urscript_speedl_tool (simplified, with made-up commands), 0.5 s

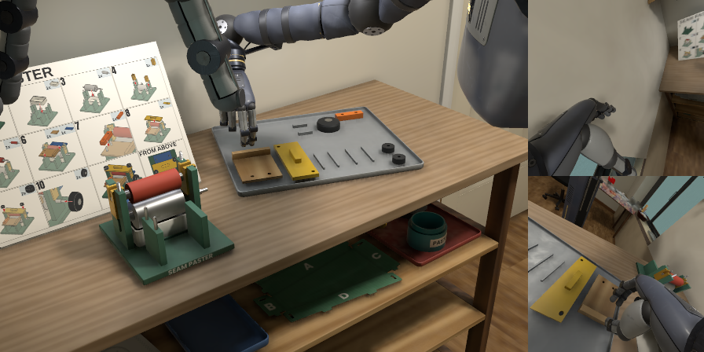R -59 547 1168, 0 100 -1, 18 -1 -98, 27, tips 15 26 124, 23 68 125, 6 68 125, -10 40 66, -21 39 60. L -82 105 286, 0 100 0, 99 0 -12, 96, tips 15 12 123, 21 -106 124, 4 -106 125, -13 -107 122, -28 -104 102. Base. Camera 619, -2 48 88, 100 4 0

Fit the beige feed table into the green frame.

right: speedl(in_tool([0.017, -0.015, 0.037, 0.00, 0.00, -0.09]), a=5)
right: rq_move(183)
right: set_thumb([0.000, 0.000, 0.000])
right: set_index([0.000, 0.000, 0.000])
right: set_middle([0.000, 0.000, 0.000])
right: set_ring([0.000, 0.000, 0.000])
right: set_little([0.000, 0.000, 0.000])
left: speedl(in_tool([0.000, 0.000, 0.000, 0.00, 0.00, 0.00]), a=5)
left: rq_move(0)
left: set_thumb([0.000, 0.000, 0.000])
left: set_index([0.000, 0.000, 0.000])
left: set_middle([0.000, 0.000, 0.000])
left: set_ring([0.000, 0.000, 0.000])
left: set_little([0.000, 0.000, 0.000])
set_base([0.000, 0.000, 0.000])
